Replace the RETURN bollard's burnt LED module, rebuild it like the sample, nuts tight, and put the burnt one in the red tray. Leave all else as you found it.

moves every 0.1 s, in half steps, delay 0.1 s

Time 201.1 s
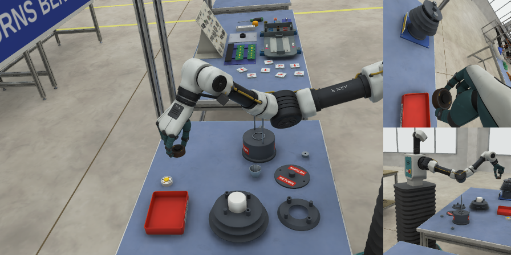C534 R473649448487598511435500424024t516519624i516571625m507545562r490543556l478542551e557645480

hold
hold
hold
hold
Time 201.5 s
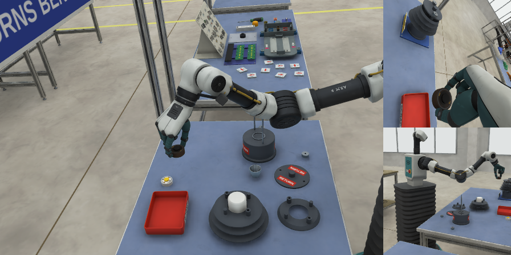C534 R473649448487598511435500424024t516519624i516571625m507545562r490543556l478542551e557645480

hold
R504502501
R504512499e498514501
R504526501e498528501
R502540500e496544501
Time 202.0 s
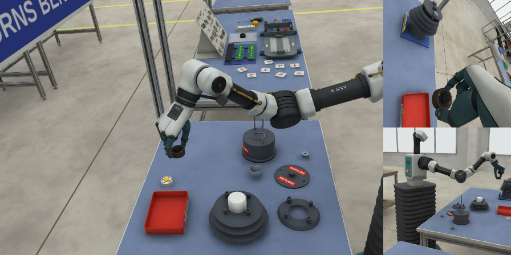C534 R473651448487598511435500424024t516519624i516571625m507545562r490543556l478542551e557648481

R502546500e495548505
R504554499500500500500e497554512
R504552501e497552514
R504550501e497550512
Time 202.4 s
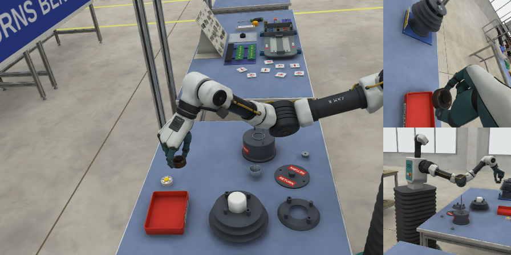C534 R473660447487598511435500424024t516519624i516571625m507545562r490543556l478542551e556656482

R504540501500500500500e494546507
R504544499e496548509
R504542499e494546509
R504544501e495546511
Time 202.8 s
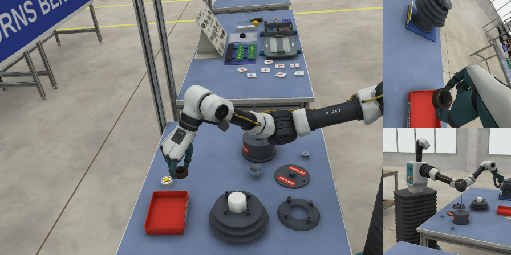C534 R473670447487598512435501424024t516519624i516571625m507545562r490543556l478542551e556666484

R503540503e495544513
R504542501e495544513
R504542501e495544513
R504544499e494544515
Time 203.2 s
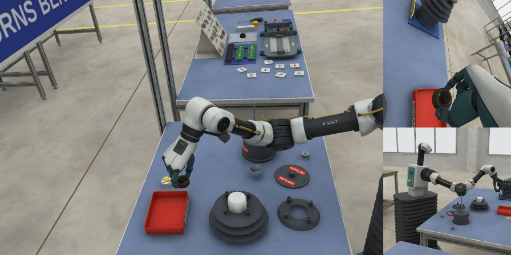C534 R473681447487598512435501424024t516519624i516571625m507545562r490543556l478542551e555677488

R504544501e496544518
R504544501e495542519
R503544503e497540522
R503542503e497536524
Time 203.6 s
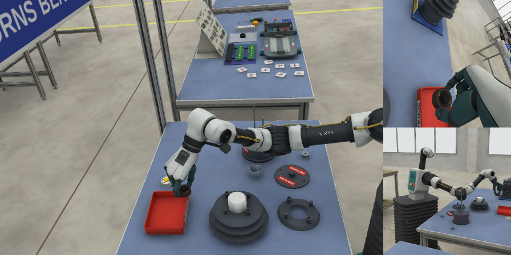C534 R473690447487598512435501424024t516519624i516571625m507545562r490543556l478542551e554684491

R503534503e497532522
R504522501e496526518
R506510501e497514512
R506498501498500501500e500504508
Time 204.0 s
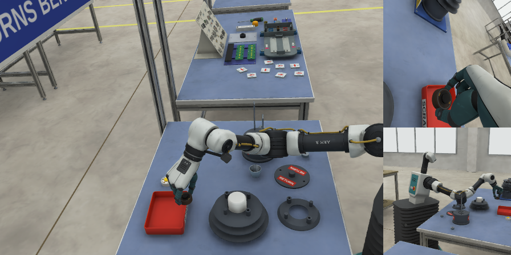C534 R473697448487598512435501424024t516519624i516571625m507545562r490543556l478542551e554690495

hold
hold
hold
hold
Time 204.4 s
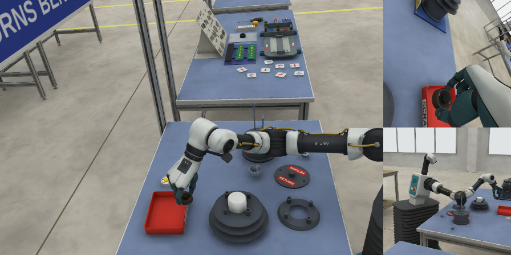C534 R473697448487599511435499424024t516519624i516571625m507545562r490543556l478542551e554690497

R486508515
R468518530
R450526546
R443530550
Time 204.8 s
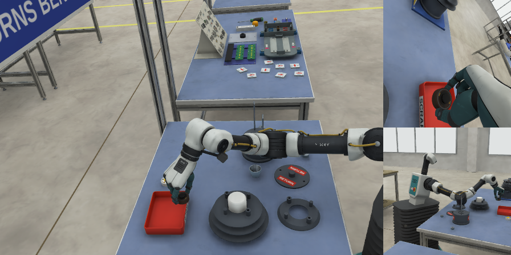C534 R469700451487599511435499424024t516519624i516571625m507545562r490543556l478542551e553691496

R445528549502498500500
R453526542
R464518533
R476512523
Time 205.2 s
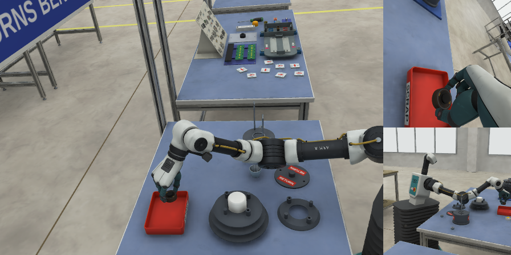C534 R458706460487599511436500423024t516519624i516571625m507545562r490543556l478542551e550692486

R489504512
hold
hold
hold
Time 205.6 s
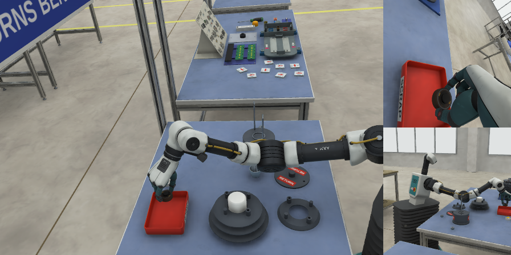C534 R455707463487598511436500423024t516519624i516571625m507545562r490543556l478542551e548691481

hold
hold
hold
R506498501
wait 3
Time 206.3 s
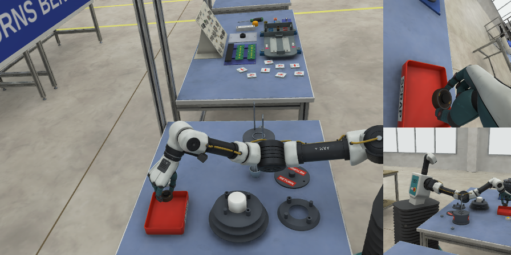C534 R455707463487598511436500423024t516519624i516571625m507545562r490543556l478542551e548691481

R502516500
R498536500
R498556500
R498558500
R502554500
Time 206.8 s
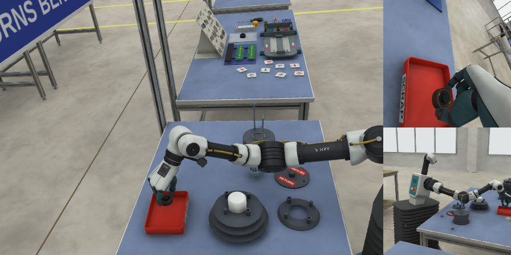C534 R454713463487598511436500423024t516519624i516571625m507545562r490543556l478542551e549693482

R504544501
R506528501
R506516501
R506504499
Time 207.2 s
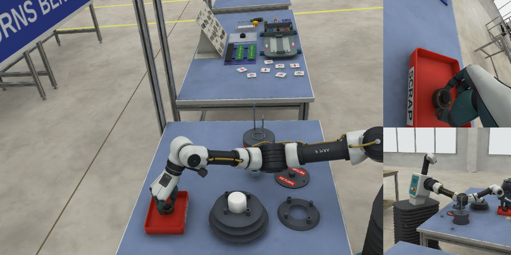C534 R454723463487598511436500423024t516519624i516571625m507545562r490543556l478542551e551697485

R506500499
hold
hold
Rt502519496i501482495
Rt500500501i500499500
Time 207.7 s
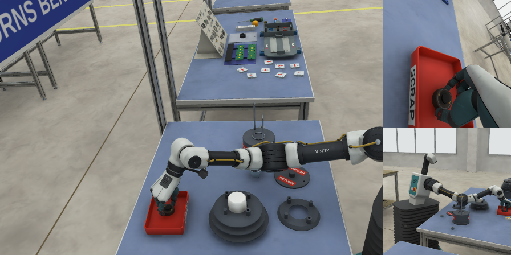C534 R454724463487598511436500423024t516519624i516571625m507545562r490543556l478542551e551697486

Rt500498500i500502500
Rt500496499i501504500
R504498501t500491499i500510500m500499503r500499502l500499502
Ri500511500m500498507r500497503l500499504
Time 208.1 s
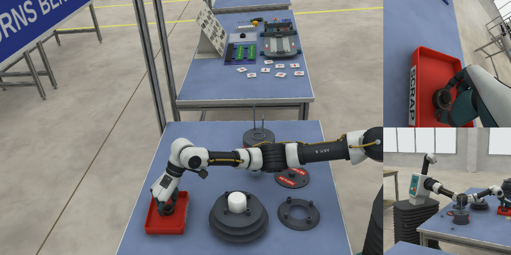C534 R454724463487598511436500423028t516516625i516574626m507545562r490543556l478542551e551697485

Rt499496500i499506500m500499508r500498506l500499503
Rm500499507r500499504l501499505
R504480499t499502500i499499500m500500505
R504456501r500500502l501499504
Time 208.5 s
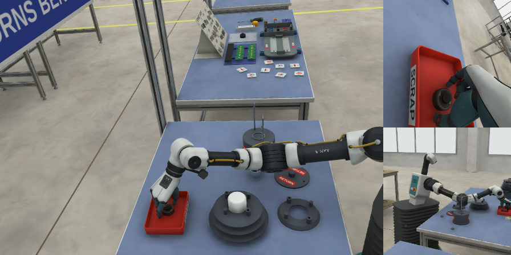C534 R454725463487598511436500423038t515510624i515583626m507543571r490540561l479540556e551697485

R505428505500506500500m500500502r500500502l500500502
R505414515500518500500r500500502
R503422542500534500500r500500502l500500501
R498450580500548500500r500500502
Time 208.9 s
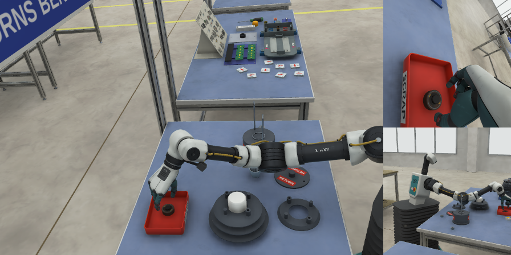C534 R454714464487598512432500426037t515511624i515583626m507543574r490540563l479540559e549694483

R495484608500558500500r500500502
R495506620500562500500
R496518614500558500500
R496520598502552500500
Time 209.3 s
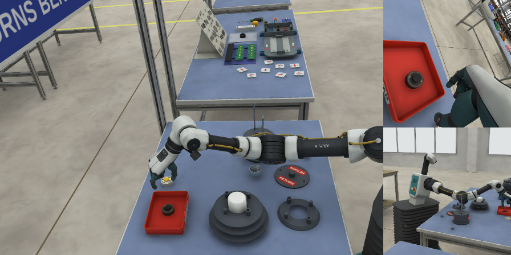C534 R452709485494599515408500460037t515511624i515583626m507543574r490540566l479539560e552690493

R498520578502542500500
R501516558502532500500
R503510540501520502500
hold
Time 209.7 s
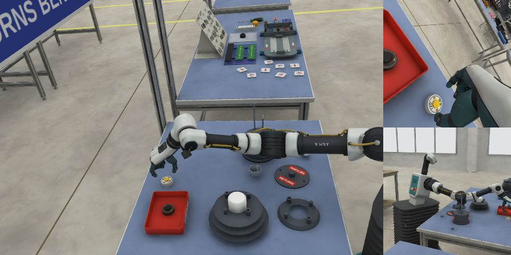C534 R451713498498599517401501484037t515511624i515583626m507543574r490540566l479539560e553690495

R507498504500502500500
hold
hold
R507516497
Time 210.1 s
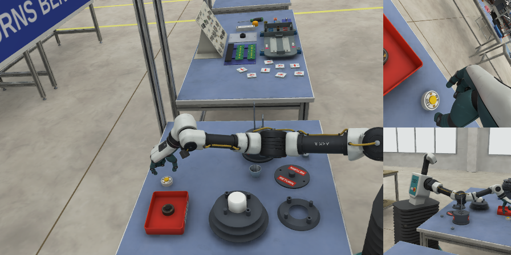C534 R451714501498599517401500488037t515511624i515583626m507543574r490540566l479539560e553690495

R507532497
R507544497
R506540499
R506532499
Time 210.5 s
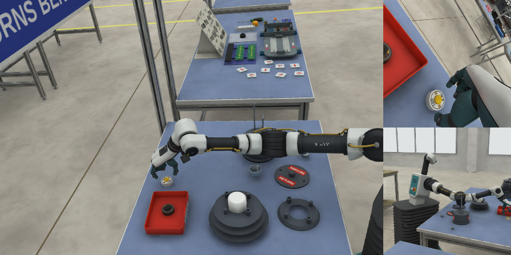C534 R451721500498598517401501488037t515511624i515583626m507543574r490540566l479539560e555692498

R506520499
R506508499
hold
hold
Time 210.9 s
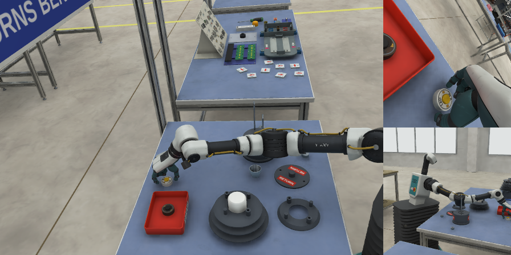C534 R451725500498598517401501488037t515511624i515583626m507543574r490540566l479539560e555692499

hold
hold
hold
R508496500
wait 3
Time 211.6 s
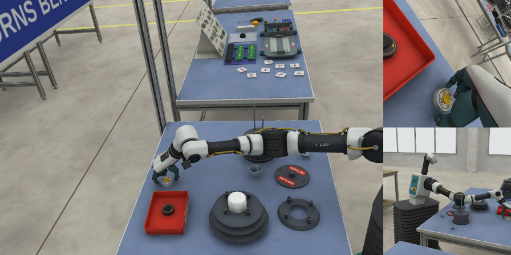C534 R451725500498599517401500488037t515511624i515583626m507543574r490540566l479539560e555692499

Rt500505501i500495500
hold
Ri500495500
Rt500503500i500495500
Rt500504500i500494500
